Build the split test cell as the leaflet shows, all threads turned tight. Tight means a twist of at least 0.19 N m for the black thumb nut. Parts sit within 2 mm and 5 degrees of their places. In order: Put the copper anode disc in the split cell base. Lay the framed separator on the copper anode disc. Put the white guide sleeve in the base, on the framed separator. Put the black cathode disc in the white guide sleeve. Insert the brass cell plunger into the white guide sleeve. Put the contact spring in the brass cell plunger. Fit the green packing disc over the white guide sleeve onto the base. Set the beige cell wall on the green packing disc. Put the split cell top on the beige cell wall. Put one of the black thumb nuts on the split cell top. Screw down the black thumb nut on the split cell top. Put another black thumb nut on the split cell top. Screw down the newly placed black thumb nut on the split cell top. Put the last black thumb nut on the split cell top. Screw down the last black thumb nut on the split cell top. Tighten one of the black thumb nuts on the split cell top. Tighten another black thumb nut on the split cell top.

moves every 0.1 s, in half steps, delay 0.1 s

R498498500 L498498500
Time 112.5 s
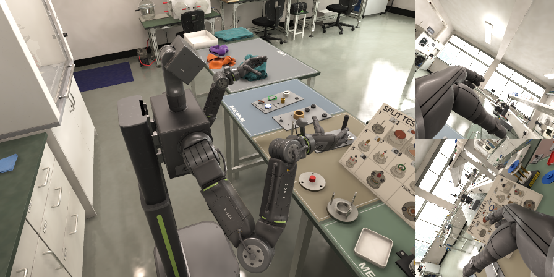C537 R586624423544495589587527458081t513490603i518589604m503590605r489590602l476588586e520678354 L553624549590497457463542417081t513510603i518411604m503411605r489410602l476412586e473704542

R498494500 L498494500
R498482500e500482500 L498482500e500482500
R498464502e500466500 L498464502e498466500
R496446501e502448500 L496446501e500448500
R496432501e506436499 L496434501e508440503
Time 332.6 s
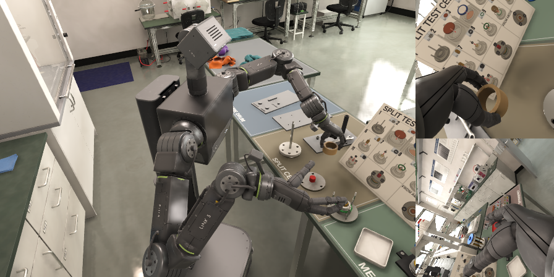C537 R555610352592495540540527412081t513490603i518589604m503590605r489590602l476588586e460663340 L612682462500600500402500521050t513492604i520430606m506430605r492465547l482465543e577619537

L485494364e550478364
L487494364e539462356
L487494364e526458350
L487494366e515474355
L489494369e505482359
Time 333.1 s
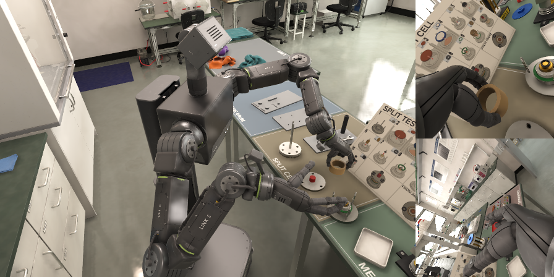C537 R555610351592495540540527412081t513490603i518589604m503590605r489590602l476588586e460663340 L609682433500600500402500521050t513492604i520430606m506430605r492465547l482465543e585613508

L490492371e494482363
L492494387e489490383
L492494414
L494496446498498498500
L496498475
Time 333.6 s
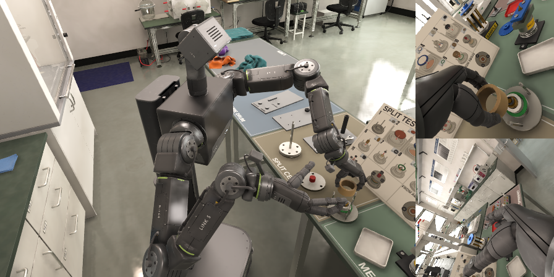C537 R555610351592495540540528412081t513490603i518589604m503590605r489590602l476588586e460663340 L607681409500600500402500521050t513492604i520430606m506430605r492465547l482465543e583612486

L499498494
hold
hold
hold
hold
Lt502487499m499506499r499499500
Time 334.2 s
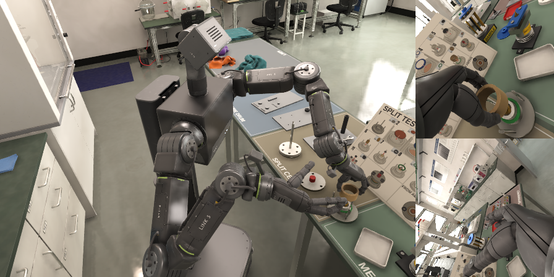C537 R555610351592495540540527412081t513490603i518589604m503590605r489590602l476588586e460663340 L607681407501600500402501520050t513492604i520430606m506430605r492465547l482465543e583612484

L501498506
hold
hold
L499500504
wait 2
L497506504t500487499i500507499
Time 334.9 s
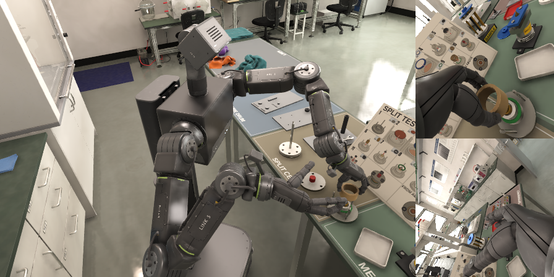C537 R555610351592495540540527412081t513490603i518589604m503590605r489590602l476588586e460663340 L607681407501600500402501520050t514492605i520430606m505430605r491464547l481465543e583612485

L497514504
L495530503
L496542501502500502500
L498546502
L498542502
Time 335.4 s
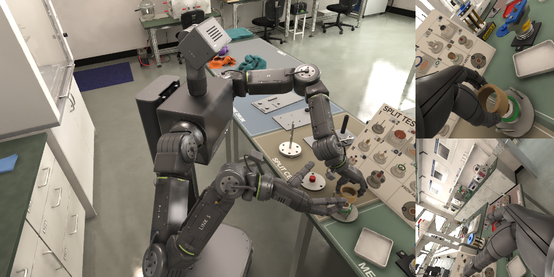C537 R555610351592495540540528412081t513490603i518589604m503590605r489590602l476588586e460663340 L607686407500600500402500520050t514492605i520430605m505430605r491464547l481465543e583616483

L497530504e499516492
L497518504e499508494
Lt499487499m501506499e499500496
L500504502
L500500502
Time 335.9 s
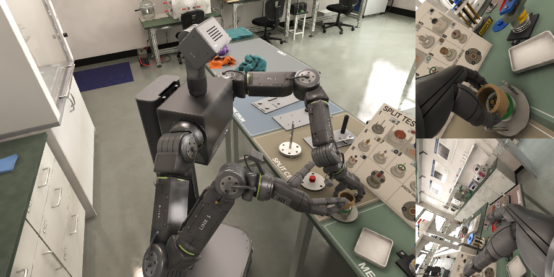C537 R555610351592495540540527412081t513490603i518589604m503590605r489590602l476588586e460663340 L607692407500600501402499520050t513492604i520430605m505430605r491464547l481465543e583618483

hold
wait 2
L498500502498500498500
L498502502
L498504502
L497508504t502487499
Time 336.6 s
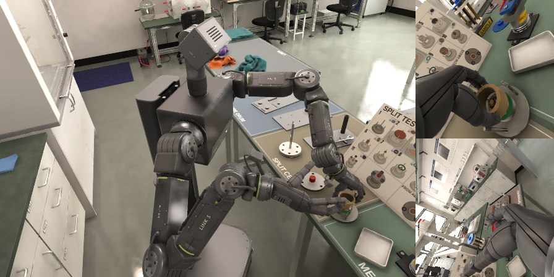C537 R555610351592495540540527412081t513490603i518589604m503590605r489590602l476588586e460663340 L607692407500600500402500520050t512492604i520430605m506430605r491464547l481465543e583618482

L497510504
L499510504
L500510502
L500510502
L498510502
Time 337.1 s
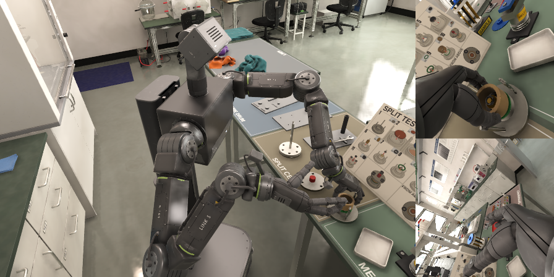C537 R555610351592495540540528412081t513490603i518589604m503590605r489590602l476588586e460663340 L607694407500600500402500520050t513492605i520430605m506430605r491464547l481465543e583620482

L498510502
L499510504
L499508504
hold
L500498502
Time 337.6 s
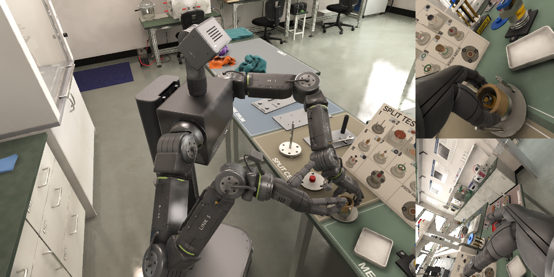C537 R555610351592495540540527412081t513490603i518589604m503590605r489590602l476588586e460663340 L607696407501600500402501520050t513492605i520430605m506430605r491464547l481465543e583621482

hold
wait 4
L497498504
hold
L499498506
hold
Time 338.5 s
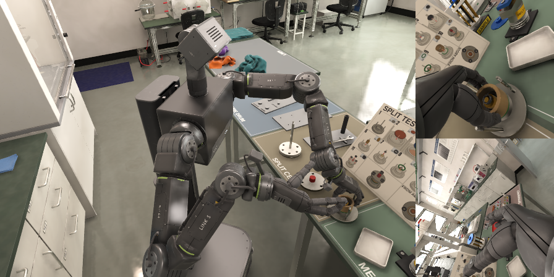C537 R555610351592495540540528412081t513490603i518589604m503590605r489590602l476588586e460663340 L607696407500600500402500520050t513492605i520430605m506430605r491464547l481465543e583621482

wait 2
Lt501490500i499505500m500504500
Lt500497500i500502500m500502500
Lt500501500i500499500m500499500
Lt500501500i500499500m500499500
Lt500501500i500498500m500498500
Lt500502500i500497500m500497500
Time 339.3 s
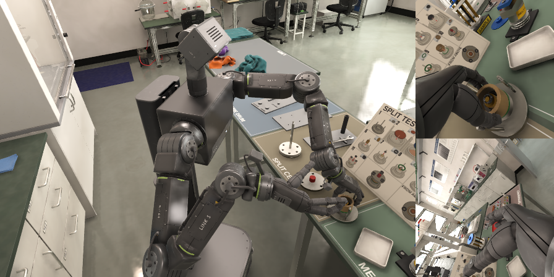C537 R555610351592495540540528412081t513490603i518589604m503590605r489590602l476588586e460663340 L607696407500600500402500520054t513495605i520428605m506428605r491464547l481465543e583621482

Lt500504500i500495500m500495500r500501501l500500501
hold
Lr500501505l501502504
Lt499501500r500501504l501502505
Lm499500500
Lr501501503
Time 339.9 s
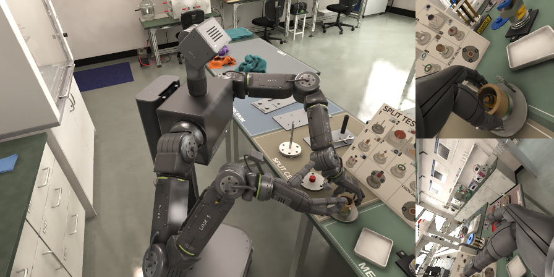C537 R555610351592495540540527412081t513490603i518589604m503590605r489590602l476588586e460663340 L607696407500600500402500520063t513498605i520424605m506423605r491466551l482467547e583621482

Ll500500501
Lr500501502l500500501
L500496502r500500502l500500501
L500490502l500500502
L499478504l500500501
L497458508
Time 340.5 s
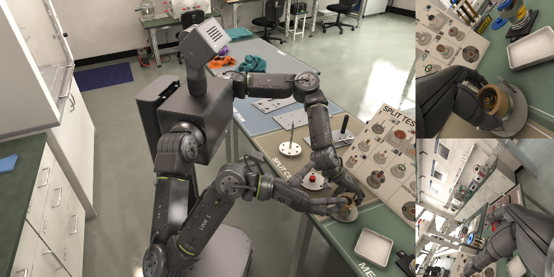C537 R555610351592495540540528412081t513490603i518589604m503590605r489590602l476588586e460663340 L607695407500600500402500520063t512499605i520424605m505423605r492467555l482467550e583620482

L494440515t500498500i499503500m500503500
L484438538500496500500t500492500i499509500m500508500
L473450565500494500500t500489500i500511500m500511500e504446551
L461470593500490500500t500490500i500505500m500505500e502440565
L455486614500490500500t500497500i500504500m500505500e500450575
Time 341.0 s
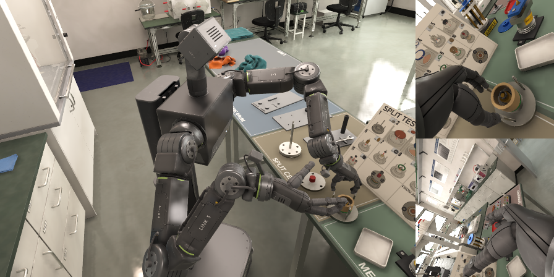C537 R555610351591495540540527412081t513490603i518589604m503590605r489590602l476588586e460663340 L603684416501600499402501518043t513489605i520433605m505433605r492467555l482467550e584611491

L450502624500488500500t500501500i500501500m500501500e500470585
L450516624502486502500t500497500i500503500m500503500e496470574
L454538612502486502500t500499500i500501500m500501500e497486556
L460556599502486502500t500498500i500502500m500502500
L469558576t500499500i501500500m501500500
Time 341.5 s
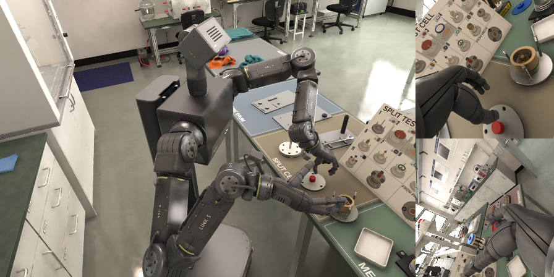C537 R555610351591495540540527412081t513490603i518589604m503590605r489590602l476588586e460663340 L594689439501600499400501509039t513487605i520436605m505435605r492467555l482467550e584606506

L477550555502492500500i500499500
L487530532i500499500
hold
L497504506500500500500m499500500
hold
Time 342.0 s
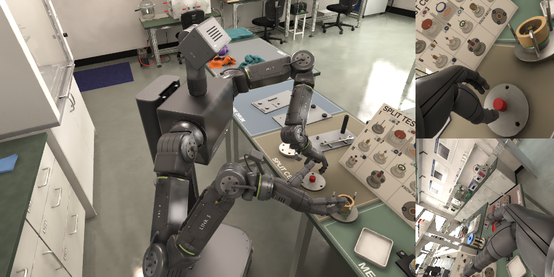C537 R555610351592495540540527412081t513490603i518589604m503590605r489590602l476588586e460663340 L591695446501600500400501505039t513486605i520435605m505435605r492467555l482467550e584610509

L498500502
hold
L498504502
L500512502
L500524502
L502538502500498502500
L502542502e504528486
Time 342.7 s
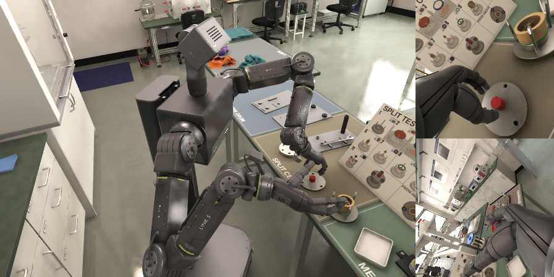C537 R555610351592495540540527412081t513490603i518589604m503590605r489590602l476588586e460663340 L591699446500600500400500505039t513486605i520435605m505435605r492467555l482467550e585613508

L500540502e504520486
L500526502
L500514502
hold
L498502502
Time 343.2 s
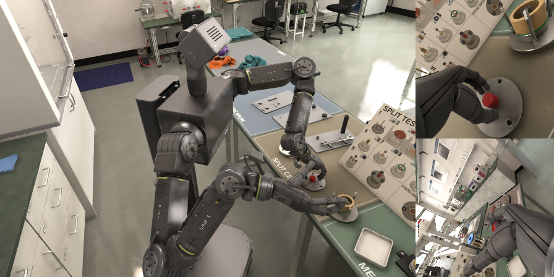C537 R555610351592495540540527412081t513490603i518589604m503590605r489590602l476588586e460663340 L592704446500600500400500505039t513486605i520435605m505435605r492467555l482467550e585616506

L498500502
Lt500495500i500505500m500505500
hold
Lt500495500i500505500m500505500
Lt500495500i500505500m500505500
Lt500495500i500505500m500505500
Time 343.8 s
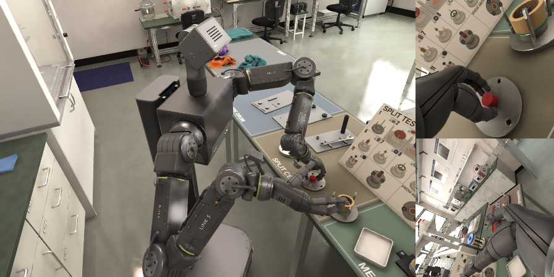C537 R555610351592495540540527412081t513490603i518589604m503590605r489590602l476588586e460663340 L591705446500600500400500505028t513481605i520441605m505441605r492467555l482467550e585616506

Lt500495500i500505500m500505500
Lt500495500i500505500m500505500
Lt500500499i500505500m500505500
Lt500494498i499502499m500502499
Lt501483495i499506498m500506497r500499498l501500498
Lt503474491i498511496m500510495r500500497
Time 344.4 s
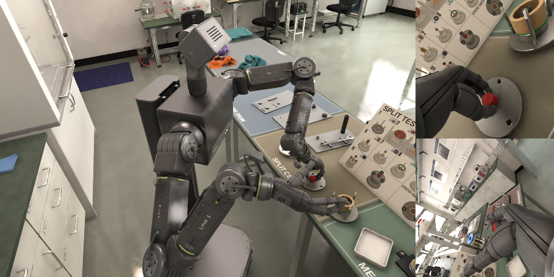C537 R555610351592495540540528412081t513490603i518589604m503590605r489590602l476588586e460663340 L592705446500600500400500505019t513478604i520446605m505447606r492467555l482467550e585616506

Lt503472489i498513495m500512494l501500498
Lm500513494r500500498l500500498
Lr500500498l500500498
Lr500500498l500500498
Lr500500498l500500498
hold
Lr500500498l500499498
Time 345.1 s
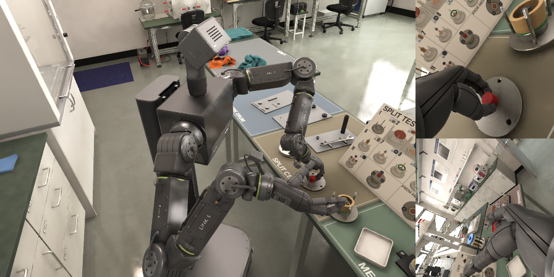C537 R555610351592495540540527412081t513490603i518589604m503590605r489590602l476588586e460663340 L591705446500600500400500505016t513476604i520447605m506447605r492466549l482466544e585616506

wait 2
L500492502r499499499l500499499
L500482502
L500462500500502500500
L501438496500506498500
L505418483500516498500r500499499
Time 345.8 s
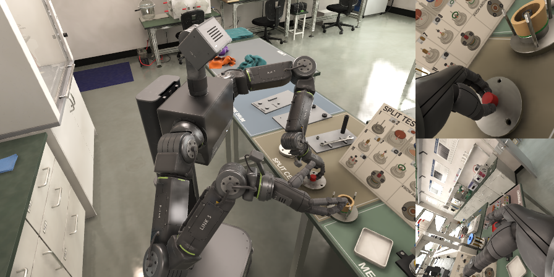C537 R555610351592495540540528412081t513490603i518589604m503590605r489590602l476588586e460663340 L592702446499600500400499505016t513475604i520446605m506447605r491466548l482465543e585615507

L511404469500528500500e486434514
L518402450498540500500e484434510
L524408439498548500500e484442499
L531432424498552500500e490462486
L534454412500552500500e497480467
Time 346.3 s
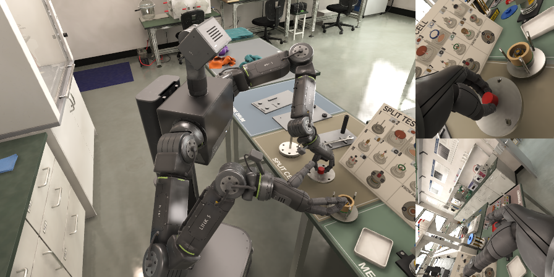C537 R555610351592495540540527412081t513490603i518589604m503590605r489590602l476588586e460663340 L596683436500600500405500532016t513475604i520446605m506447605r492465547l482465543e582601509

L540476405498552500500e501496454
L541486399498552498500e504506440
L541494399498552498500e502510436
L538494403498550498500e501512433
L531496422498540498500e499512441
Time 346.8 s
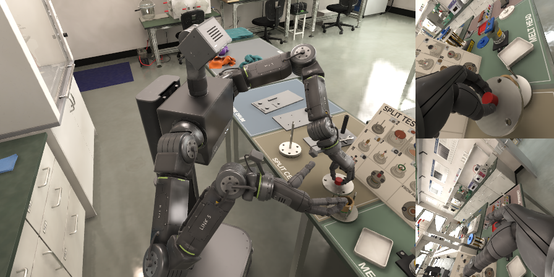C537 R555610351592495540540528412081t513490603i518589604m503590605r489590602l476588586e460663340 L604681415500600501424499564016t513475604i520446605m506447605r492465547l482465543e582601497

L521494443496530499500e499510455
L511496469
L504496488498508500500
hold
hold
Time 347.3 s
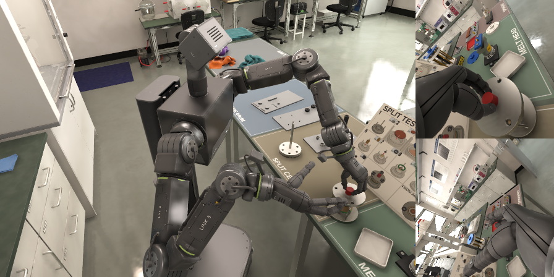C537 R555610351592495540540527412081t513490603i518589604m503590605r489590602l476588586e460663340 L607681407500600500433500574016t513475604i520446605m506447605r492465547l482465543e582602492

hold
L497498504498498500500
L497502504
L495506505500496500500
L495506505
Lt504474489i498513496m498514493r500499500
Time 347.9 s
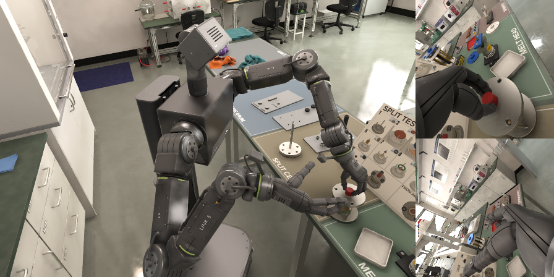C537 R555610351592495540540528412081t513490603i518589604m503590605r489590602l476588586e460663340 L607682407500600500432500573016t513475604i520446605m506447605r492465547l482465543e582603492

hold
hold
Lt503475490i498514495m500512494
hold
hold
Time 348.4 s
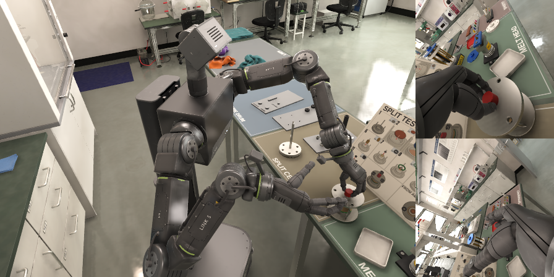C537 R555610351592495540540528412081t513490603i518589604m503590605r489590602l476588586e460663340 L607682407500600500432500573015t515475604i521445606m503448605r492464547l482465543e582604492

L497496504500502500500
L497498504500506500500t501475490i497515494m501510495e503510505
L497500504498508500500e507520509
L497502504498508500500e507522509
L499504504e505520505
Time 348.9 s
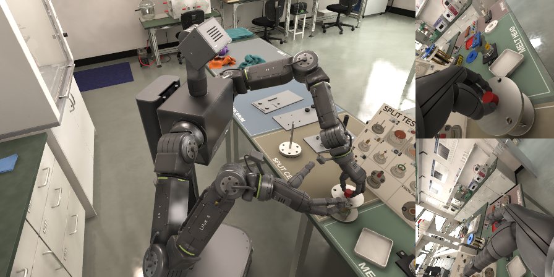C537 R555610351592495540540528412081t513490603i518589604m503590605r489590602l476588586e460663340 L607683407500600500434500575015t514475604i521446605m504448605r492464547l482465543e583606493

L497508504e504518501
L497508504
L498508502
L498508502t500475490
L498508502
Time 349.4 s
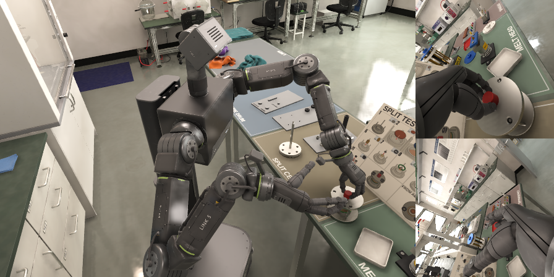C537 R555610351592495540540528412081t513490603i518589604m503590605r489590602l476588586e460663340 L607686408500600500435501576015t515475604i521446605m504449604r492464547l482465543e584609494

L498508502
L498508502
L497508504
L497506504
L498494502
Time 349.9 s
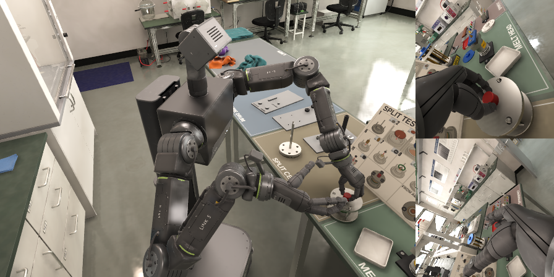C537 R555610351592495540540527412081t513490603i518589604m503590605r489590602l476588586e460663340 L607688408500600499435501576015t514475604i521446605m504449604r492464547l482465543e584610493

hold
L498494502t499475490m501510496
hold
hold
hold
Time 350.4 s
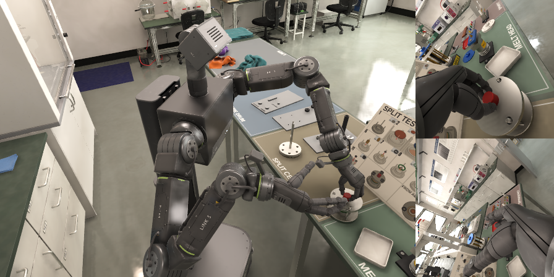C537 R555610351592495540540528412081t513490603i518589604m503590605r489590602l476588586e460663340 L607688408500600499435501576015t514475604i521446605m504448605r492464547l482465543e584610493

L498498502t498477491i497514495m500509496
L498498502500500500500t499489497i498506498m500504498
Lt500501500i500499500m500499500
hold
Lt500501500i500498500m500498500
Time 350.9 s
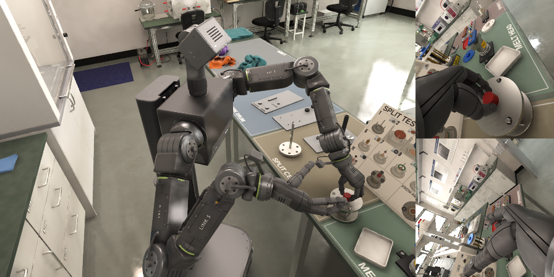C537 R555610351592495540540527412081t513490603i518589604m503590605r489590602l476588586e460663340 L607688408500600500435501576018t514477605i521444605m504447605r492464547l482465543e584610493

Lt500501500i500498500m500498500
Lt500503500i500496500m500496500
L497500504t499508500i500494500m501491500r500500501l500502502
Lt499506500i499495500r500502505l501502503
Lr500501504l500501505
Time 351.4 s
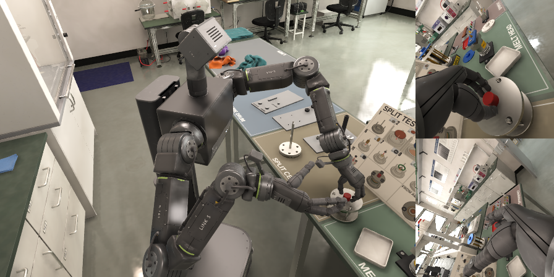C537 R555610351592495540540528412081t513490603i518589604m503590605r489590602l476588586e460663340 L607688408500600500435501576032t514483605i521438605m505439605r492465549l482467545e584610493

Lt499501500l500500503
Lr500502503
Lr500502503l500500501
Ll500500501
Lr500500501l500500501
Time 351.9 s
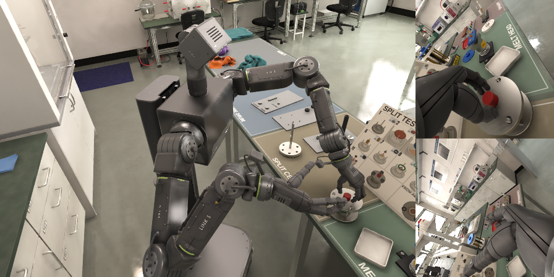C537 R555610351592495540540527412081t513490603i518589604m503590605r489590602l476588586e460663340 L607688408500600500435501576035t513484605i520437605m505437605r492467555l482467549e584610493

Lr500499501l500500501
Lr500499501l501501502
L498496502
L498490502
L498480502
L499466504
L499460504
L499462504
